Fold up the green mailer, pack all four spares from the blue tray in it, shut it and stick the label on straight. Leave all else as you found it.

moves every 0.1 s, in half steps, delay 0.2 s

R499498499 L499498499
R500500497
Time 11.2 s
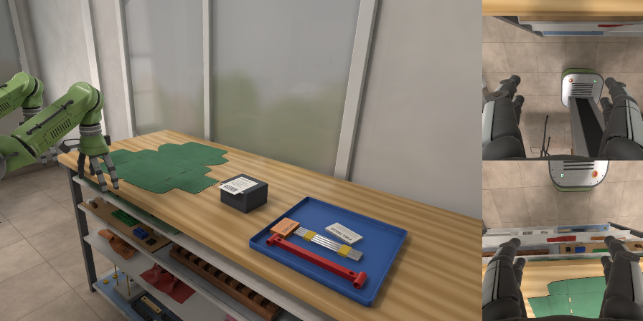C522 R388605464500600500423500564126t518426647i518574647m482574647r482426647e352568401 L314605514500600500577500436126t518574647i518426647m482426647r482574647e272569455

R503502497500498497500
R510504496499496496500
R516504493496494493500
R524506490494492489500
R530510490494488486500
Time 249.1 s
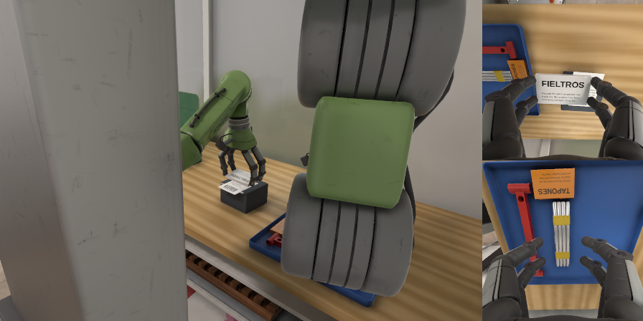C522 R556604423500600500562500578059t518463647i518537647m482537647r482463646e534551350 L500592454509599510423500564084t519551647i518451647m482450647r482550647e453561390

R503518494
R511548489500502500500
R513576484
R510582490
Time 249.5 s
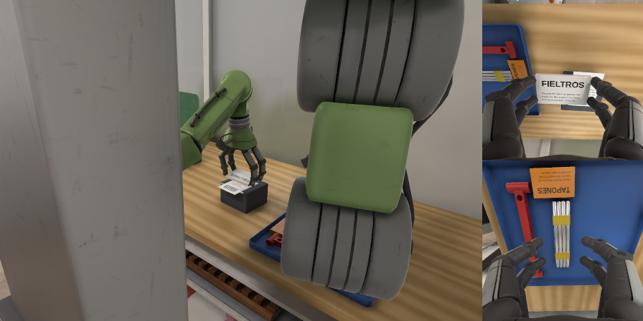C522 R557606423500600500563500578059t518463647i518537647m482537647r482463646e534554350 L500592454509599510423500564084t519551647i518451647m482450647r482550647e453560390

R503572494
R500552497
R500528497
R499510499
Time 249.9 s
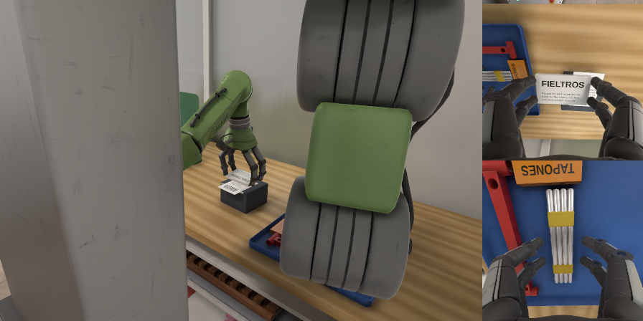C522 R558622421500600499563501578059t518463647i518537647m482537647r482463646e534561349 L500592454509599510423500564084t519551647i518451647m482450647r482550647e453560390

hold
hold
R500500497
hold
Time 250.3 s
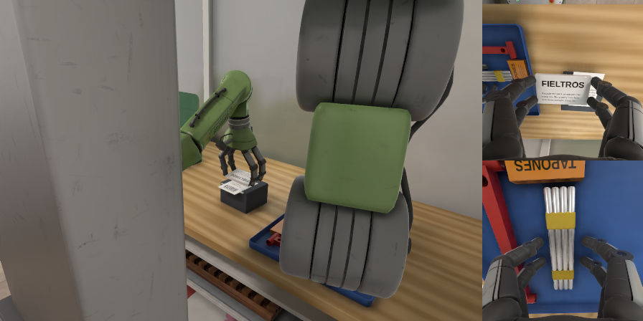C522 R558625421500600500563500578059t518463647i518538647m482537647r482463646e534562348 L500592454509599510423500564084t519551647i518451647m482450647r482550647e453560390

hold
R501500496
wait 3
Rt500505500i500495500m500495500r500505500
hold
Rt500505500i500495500m500495500r500505500
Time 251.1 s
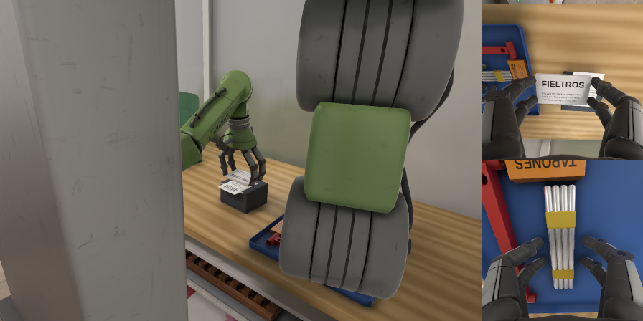C522 R559625421500600500563500578059t518463647i518538647m482537647r482463646e534562348 L500592454509599510423500564084t519551647i518451647m482450647r482550647e453560390

Rt500505500i500495500m500495500r500505500
Rt500505500i500495500m500495500r500505500
Rt500505500i500495500m500495500r500505500
Rt500506500i500495500m500495500r500505500
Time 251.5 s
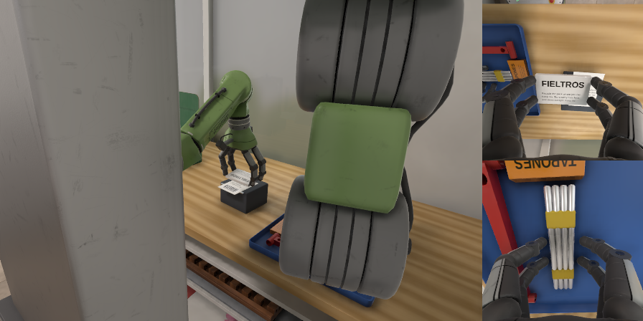C522 R559625421500600500563500578049t518469647i518534647m482532647r482468647e534562348 L500592454509599510423500564084t519551647i518451647m482450647r482550647e453560390

Rt500506500i500495500m500495500r500505500
Rt500500499i500495500m500500499r500501500
R500502497t500502499i500497499m500497499r500502499
Rt500506498i500492498m500491498r500507498
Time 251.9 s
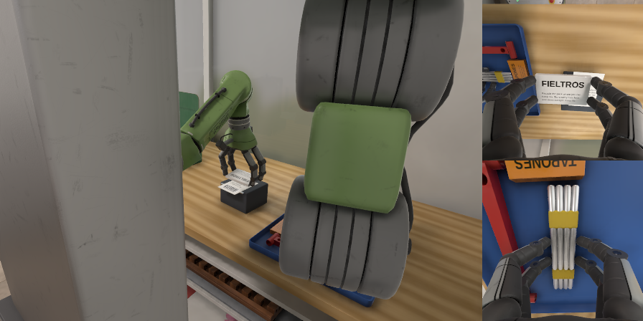C522 R559625421500600500563500578039t518475647i518529647m482528647r482473647e534562348 L500592454509599510423500564084t519551647i518451647m482450647r482550647e453560390

Rt500511498i500488497m500486497r500513497
Rt500511497i500486497m500485496r500514496
hold
hold
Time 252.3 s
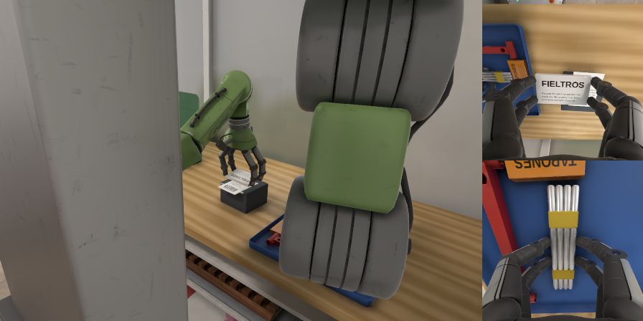C522 R559625421500600500563500578036t518476647i518528646m482527646r482475646e534562348 L500592454509599510423500564084t519551647i518451647m482450647r482550647e453560390

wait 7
R500494497
R500482497
R500456500 L506500497
R500422500 L520498494
R507402490 L530498493
R520402472 L533498493
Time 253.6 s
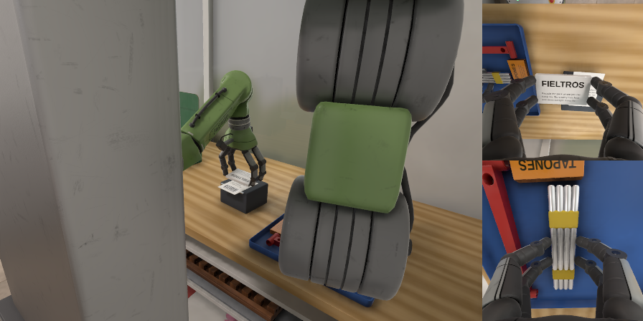C522 R559619421500600500563500578036t518476647i518528647m482527646r482475646e534559348 L501592454509599510423500564084t519551647i518451647m482450647r482550647e454560390

R537418452e507472479 L533500493
R551436435500502500500e509480469 L534498492501500499500
R560448427e509488466 L534498492
R561454422499502501500e509494469 L533498493
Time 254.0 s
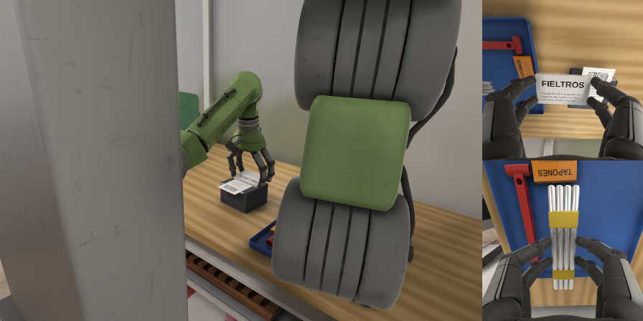C522 R564600414500600501563499578036t518476647i518528647m482527646r482475646e535553343 L508592453509599510423500564084t519551647i518451647m482450647r482550647e456560392

R548466438e507498479 L525498494
R526484469e503498492
Re500498500
R499498499499500499500 L497500500
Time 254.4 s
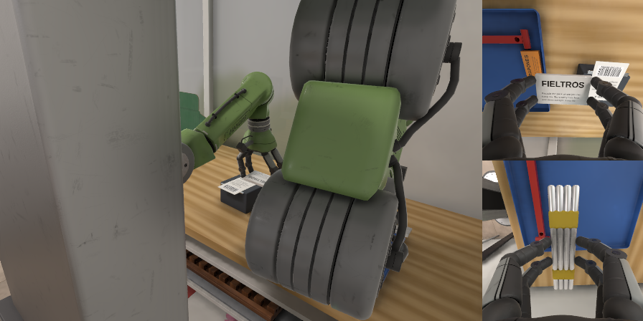C522 R574593402499600501564500577036t518476647i518528647m482527646r482475646e536552338 L514592451509599511423500564084t519551647i518451647m482450647r482550647e459559393

hold
hold
hold
hold
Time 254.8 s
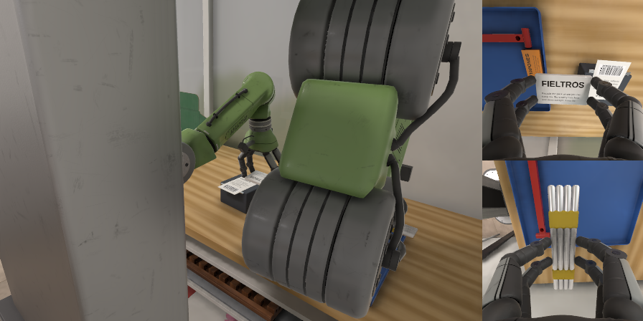C522 R575592401500600500564500577036t518476647i518528647m482527646r482475646e536552338 L514592452509599511423500564084t519551647i518451647m482450647r482550647e459559393

L500498497
hold
L500500497
hold
hold
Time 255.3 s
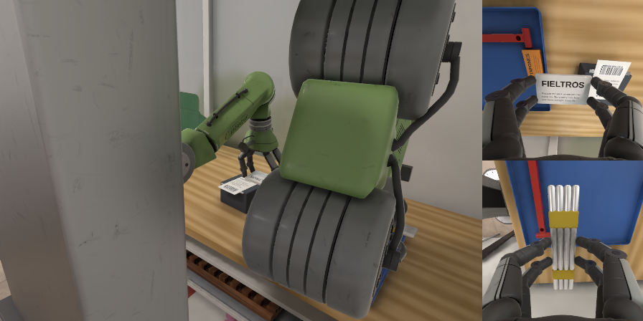C522 R575592401500600500564500577036t518476647i518528647m482527646r482475646e536552338 L514592451509599511423500564084t519551647i518451647m482450647r482550647e459559393

hold
B500503500
B500508500
B501515501
B501521501
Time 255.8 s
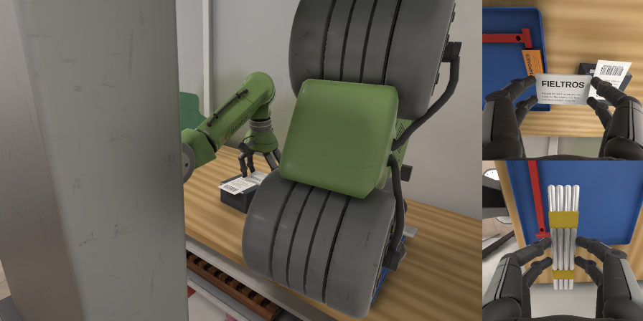C522 R575592401500600500564500577036t518476647i518528647m482527646r482475646e535552338 L514592451509599511423500564084t519551647i518451647m482450647r482550647e458559394

B501527501
B501532502
B502538502
L496498499 B502543502
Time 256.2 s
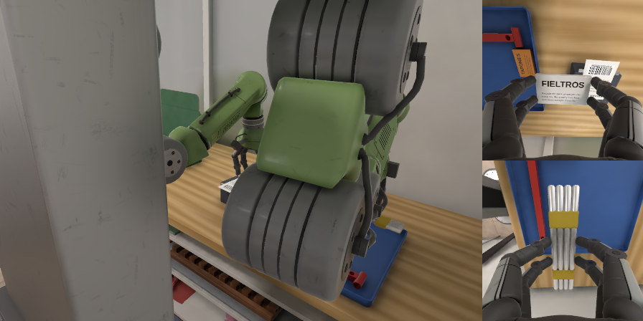C522 R569592406500600500564500577036t518476647i518528647m482527646r482475646e529552344 L508592457509599511423500564084t519551647i518451647m482450647r482550647e452559399

B502547502
B502551503
B502555503
B502559503
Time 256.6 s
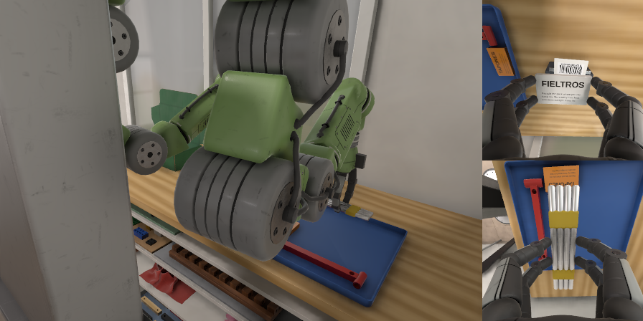C522 R555592419500600500563500577036t518476647i518528647m482527646r482475646e516552356 L494592469509599511423500563084t519551647i518451647m482450647r482550647e439559410

B502562503
B503565503
B503567503
B503568503
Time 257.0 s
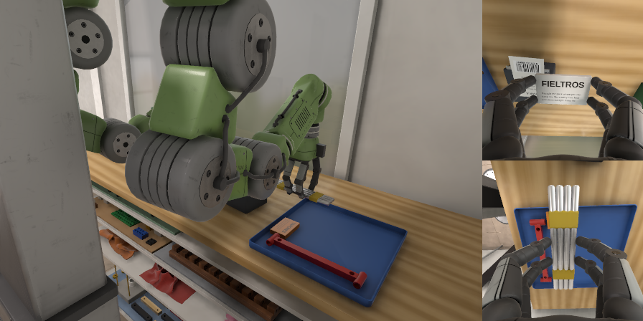C522 R536592436500600500563500578036t518476647i518528647m482527646r482475646e498552372 L474592485509599511422500563084t519551647i518451647m482450647r482550647e420559426

B502568503
B503569504
B503569504
B503569503
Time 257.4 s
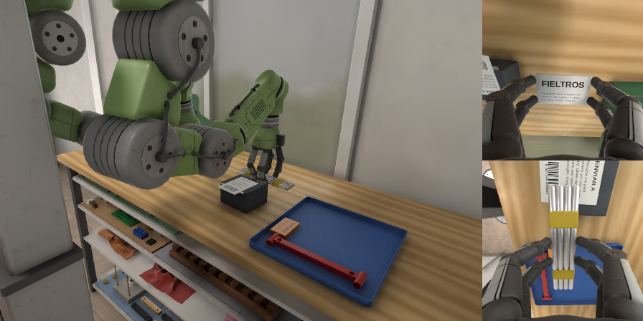C522 R511592458500600500562500579036t518476647i518528647m482527646r482475646e470552397 L448592507509599511422500562084t519551647i518451647m482450647r482550647e392559450

B502568503
B502566503
B503564504
B503561503
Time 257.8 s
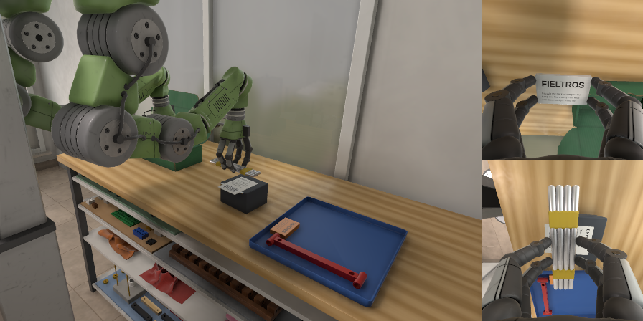C522 R488592478500600500561500579036t518476647i518528647m482527646r482475646e448552416 L425592526509599511421500561084t519551647i518451647m482450647r482550647e369559468

B502557503
B502553502
B502550503
B502545502
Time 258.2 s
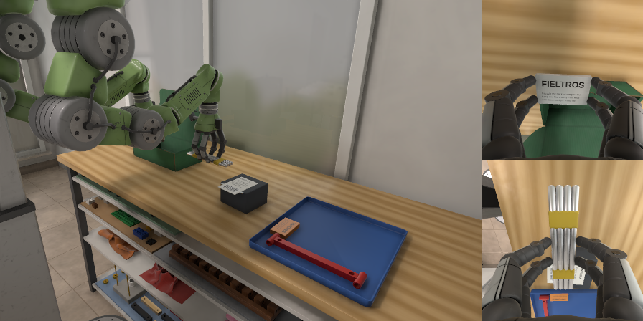C522 R470592493500600500560500580036t518476647i518528647m482527646r482475646e433552428 L406592541509599511420500561084t519551647i518451647m482450647r482550647e354559480

B501540502
B501535502
B501530502
B501524501
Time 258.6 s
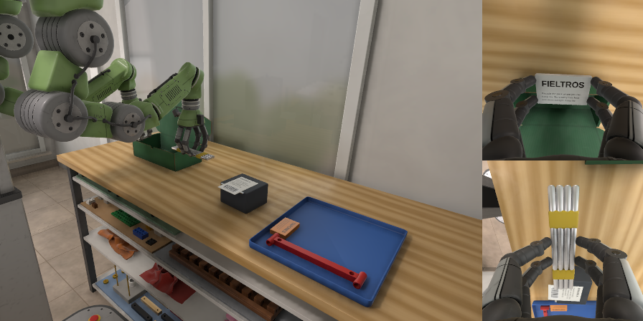C522 R454592506500600500560500580036t518476647i518528647m482527646r482475646e418552441 L390592553509599511420500560084t519551647i518451647m482450647r482550647e338559492

B501518500
B501512500
hold
Ri500486496r500512497
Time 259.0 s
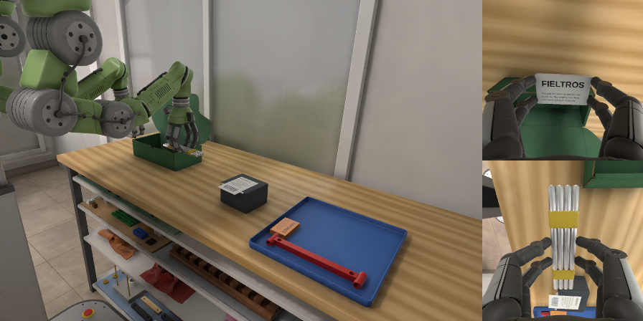C522 R445592513500600500560500580036t518476647i518528647m482527646r482475646e409552449 L381592560509599511420500560084t519551647i518451647m482450647r482550647e329559499

hold
hold
hold
L497500500
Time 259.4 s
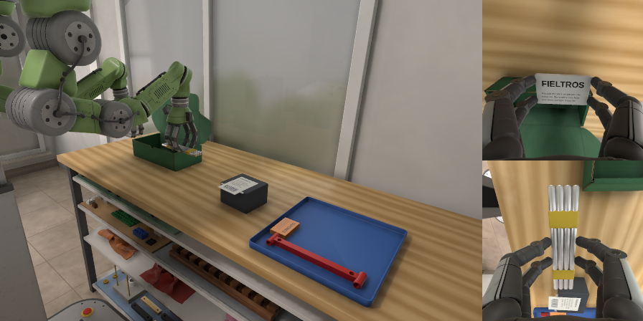C522 R445592513500600500560500580036t518476647i518528646m482527646r482475646e409552449 L381592561509599511420500560084t519551647i518451647m482450647r482550647e329559500

hold
hold
hold
hold
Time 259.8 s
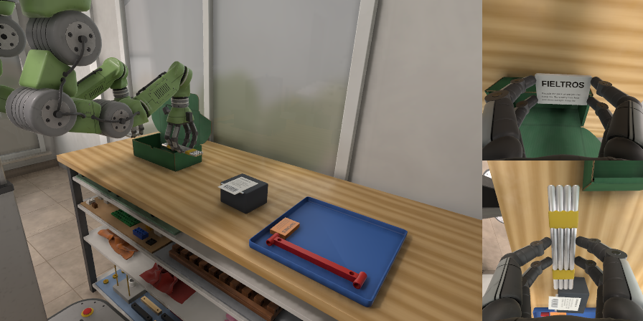C522 R445592514500600500560500580036t518476647i518528646m482527646r482475646e409552449 L381592561509599511420500560084t519551647i518451647m482450647r482550647e329559500

R479502538 L489498511
R459504581 L480498525499500501500
R449506602 L474500534497500503500
R449506602501502499500 L473500535
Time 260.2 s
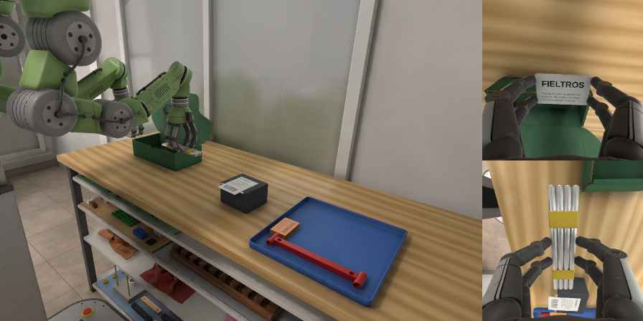C522 R443593516500600500560500580036t518476647i518528646m482527646r482475646e409552451 L380592561508599511420500560084t519551647i518451647m482450647r482550647e329559500

R450506600 L473500532499500501500
R449504599e496492578 L474498531499500501500e503496511
R447504597 L476498530499500501500
R449504599 L476496530499500501500
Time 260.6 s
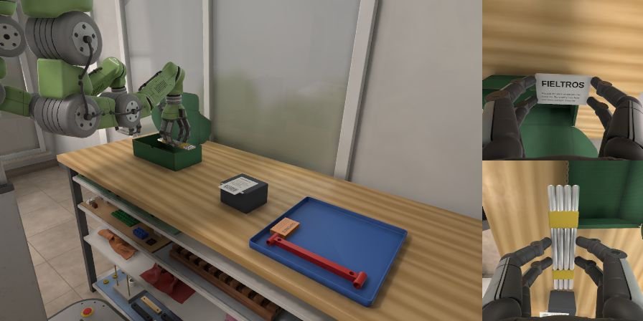C522 R432595541500600499560500580036t518476647i518528646m482527646r482475646e410548471 L375592570507599509420500560084t519551647i518451647m482450647r482550647e330558505

R450504600504502499500 L476496530497500503500
R450506600 L476498532
R450510597 L476498532499502501500
R456522592 L476498530499500501500
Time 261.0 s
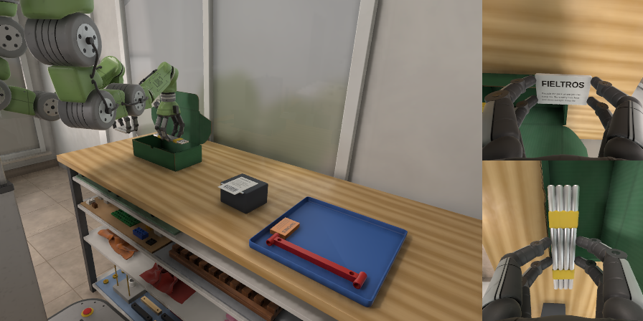C522 R423596559501600499561500579036t518476647i518528646m482527646r482475646e409544484 L370592576506600508420500560084t519551647i518451647m482450647r482550647e330557508

R474554565 L474498528499500501500
R493584535 L476498530500500503500
R503604511 L477498528500500503500
R503604503 L480498525499500501500
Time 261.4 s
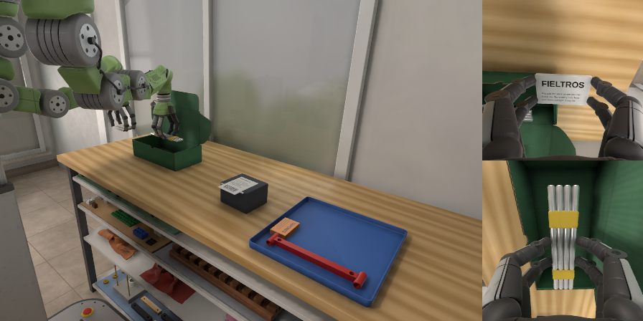C522 R415605579501600499561500579036t518476647i518528646m482527646r482475646e406537502 L364592584505600506420501560084t519551647i518451647m482450647r482550647e331555515

R503580497 L487498516499500501500
R500546497
R500520497 Le503506506
R501504496503500500500e500500497
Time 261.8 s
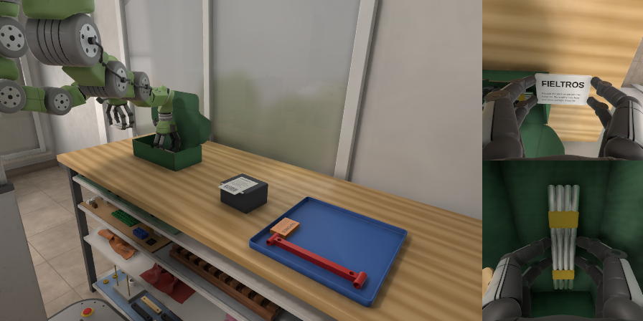C522 R416622580501600500561499579036t518476647i518528646m482527646r482475646e407538506 L361592589504600504420500560084t519551647i518451647m482450647r482550647e331554518

hold
R500498494 L500498497
hold
hold
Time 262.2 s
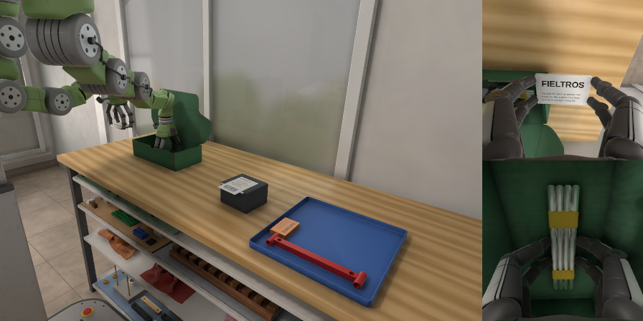C522 R416625580501600501561498579036t518476647i518528646m482527646r482475646e407538506 L361592589504600505420500560084t519551647i518451647m482450647r482550647e331555518

hold
R500498494
L501496496
hold
hold
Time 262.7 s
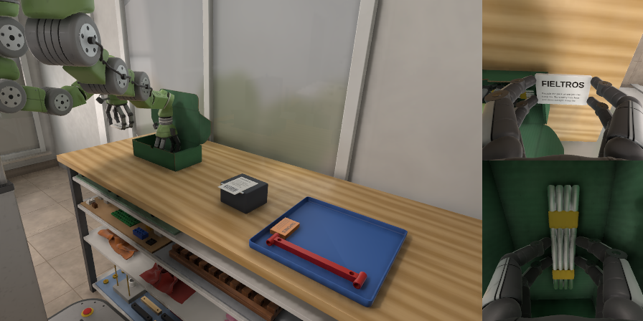C522 R415625580501600501561498579036t518476646i518528646m482527646r482475646e407538506 L361592589503600505420500560084t519551647i518451647m482450647r482550647e331555518

hold
Rt500505499i500493499m500493499r500506499
Rt500500501i500499500m500499500r500501500
Rt500499500i500501500m500501500r500499500
Rt500498500i500501500m500501500r500498500
Rt500497500i500502500m500502500r500498500
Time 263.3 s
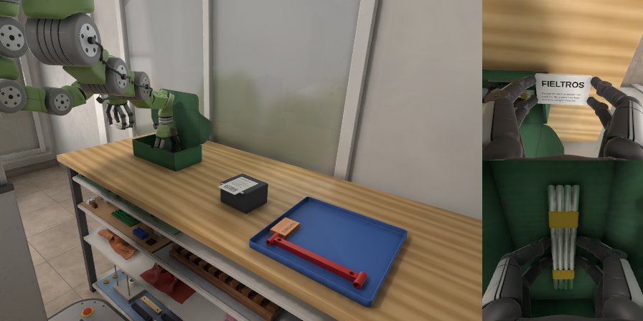C522 R416625580501600501561498579038t518475647i518529647m482528647r482474646e407538506 L361592589503600505420500560084t519551647i518451647m482450647r482550647e331555518

Rt500497500i500502500m500502500r500497500
Rt500491500i500506500m500506500r500492500
Rt500490500i500504500m500505500r500491500
Rt500491500i500502500m500503500r500491500
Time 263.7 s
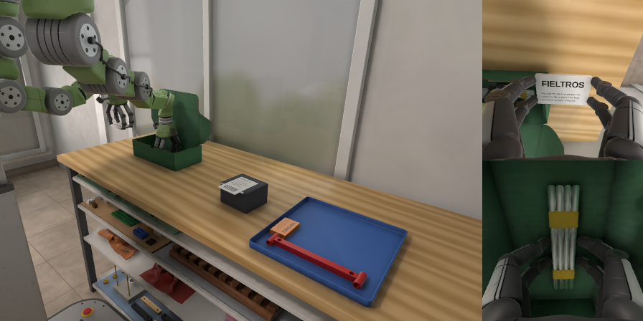C522 R416625580501600501561498579043t518473647i518531647m482531647r482472646e407538506 L361592589503600505420500560084t519551647i518451647m482450647r482550647e331555518

Rr500493500
Rt500501500
Rt500504499i500495499m500496499r500504500
R501484496t500508499i500490498m500490498r500511499
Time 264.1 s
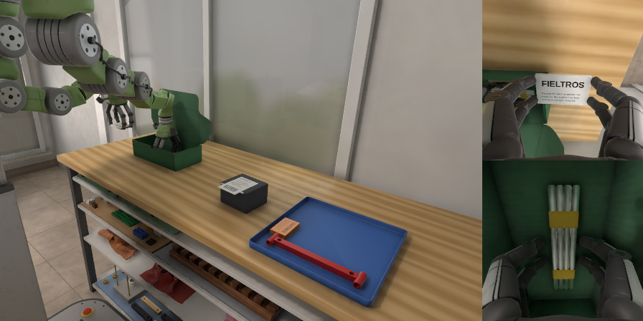C522 R416625580501600501561498579056t518463647i518534647m482534647r482464646e407538506 L361592589503600505420500560084t519551647i518451647m482450647r482550647e331555518

R501456496t500510498i500486497m500486497r500517498
R500434497t500499501i500504501m500504501r500499501e501502487
R500428494499500501500e501496493
R500430494
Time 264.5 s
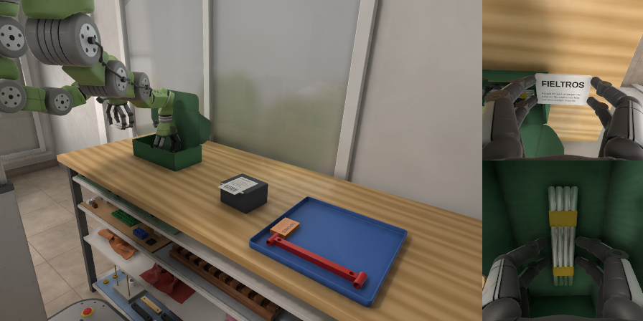C522 R416622580501600501561498579039t518470646i518526645m482526645r482473645e407538505 L361592589503600505420500560084t519551647i518451647m482450647r482550647e331555518

R501430496t500498500i500504500r500496500
R511440477499500501500 L520500497
R530458442 L552504496499500501500
R544476414 L578508493497500503500e538500527
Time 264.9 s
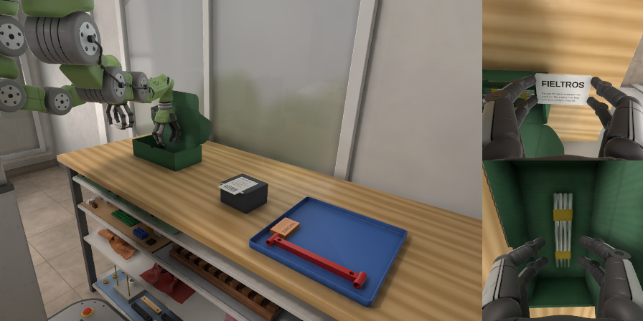C522 R416605580500600501561499579052t518466647i518534647m482534647r482467647e407537501 L361592589503600505420500560084t519551647i518451647m482450647r482550647e332554518

R550480405 L588508492497502503500
R550480405 L586508493
R548480407 L585508495497500500500
R547480408497498500500 L582508495
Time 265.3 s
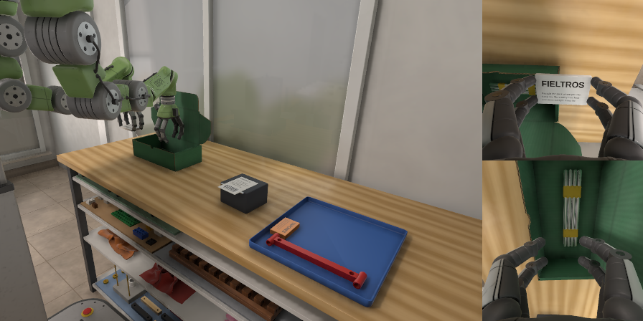C522 R424599563500600502561499579052t518466647i518534647m482534647r482466647e410546484 L377594588501600502421500561084t519551647i518451647m482450647r482550647e340553523

R547480408 L583508496499500501500
R548482407 L579516497499500501500
R548482407 L574528500
R548482407 L555546502
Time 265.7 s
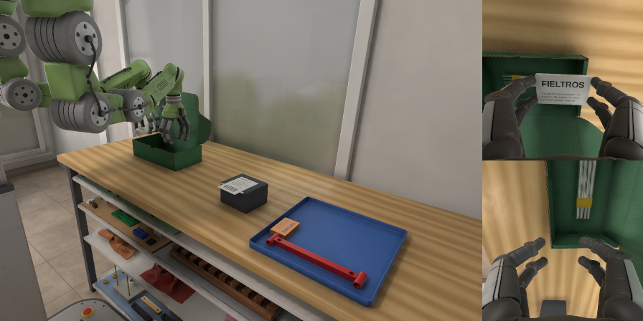C522 R433595547500600502560499580052t518466647i518534646m482534647r482466647e411548473 L393596587500600501421500561084t519551647i518451647m482450647r482550647e347551526

R548480407 L530566504
R538488405497498500500 L507580504
R523504401e489524438 L497584503501500499500e497520500
R510512422497498500500 L496572499
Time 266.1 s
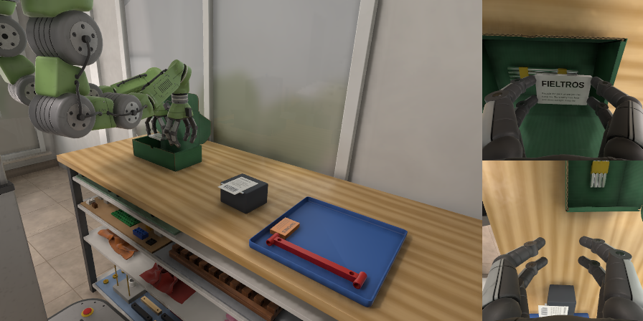C522 R443591527500600501560499580052t518466647i518534647m482534647r482466647e412549458 L405606588499600500421500561084t519551647i518451647m482450647r482550647e355551530

R501508459 L496552499
R500502489 L497530500
L499514501
hold
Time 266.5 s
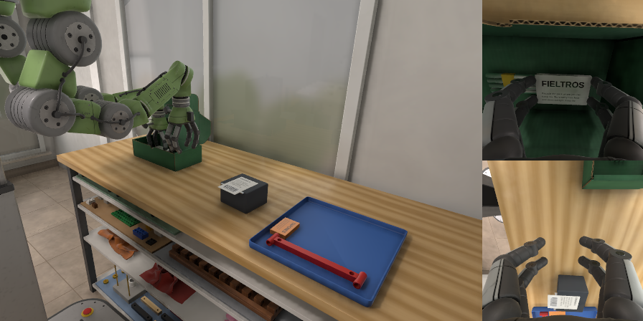C522 R446592512500600501559499581052t518466647i518534646m482534647r482466647e409552448 L405621588500600500421500561084t519551647i518451647m482450647r482550647e355556530

hold
hold
L497498497
hold
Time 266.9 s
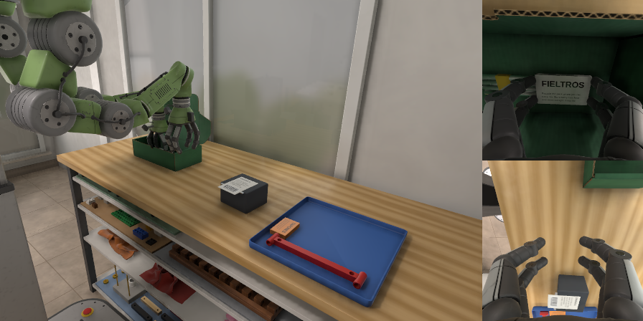C522 R446592512500600500559500581052t518466647i518534647m482534647r482466647e409552448 L405622588500600500421500561084t519551647i518451647m482450647r482550647e354556530

L497498500
hold
hold
L497498497
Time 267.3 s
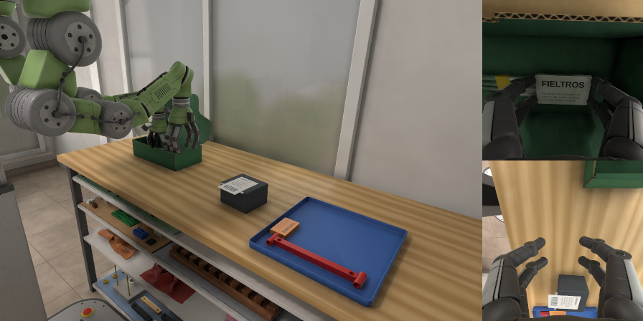C522 R446592512500600500559500581052t518466647i518534646m482534647r482466647e409552448 L405622588500600500421500561084t519551647i518451647m482450647r482550647e354556530

Le503514503
Le501512501
hold
Lt500494500i500510500m500510500r500489500
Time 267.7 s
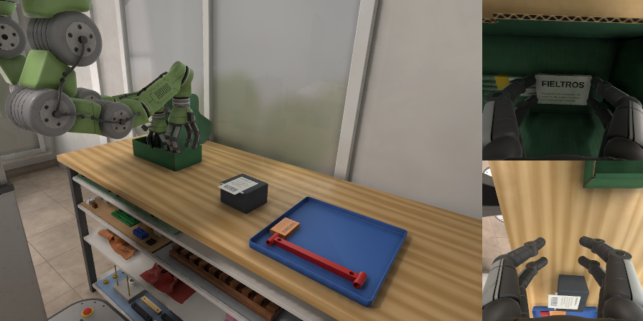C522 R446592512500600500559500581052t518466647i518534646m482534647r482466647e409552448 L404622588500600500421500561084t519551647i518451647m482450647r482550647e354557529

Lt500498500i500503500m500503500r500496500
Lt500501500i500499500m500499500r500501500
Lt500501500i500499500m500499500r500501500
Lt500502500i500499500m500498500r500502500
Lt500502500i500498500m500498500r500502500
Lt500505500i500494500m500495500r500505500
Lt500505500i500493500m500494500r500506500
Li500495500
